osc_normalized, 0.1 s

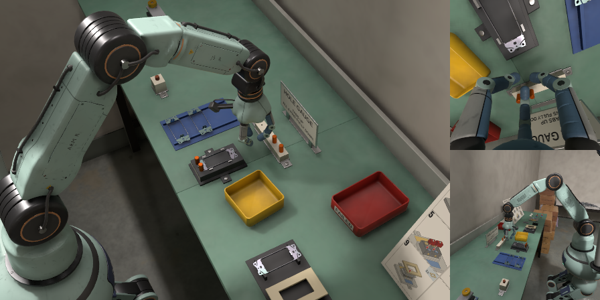R 509 68 919, 0 0 -100, 84 54 0, 19, tips 0 -18 146, 15 9 146, -15 9 146. Base. Camera 108 -754 1940, 24 61 -76, 89 -45 -8

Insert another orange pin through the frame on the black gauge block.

[0.093, -0.016, -0.007, 0.003, -0.004, -0.026, 0.73, 0.000, 0.000, 0.000, 0.000, 0.000, 0.000, 0.000, 0.000, 0.000, 0.000, 0.000, 0.000]
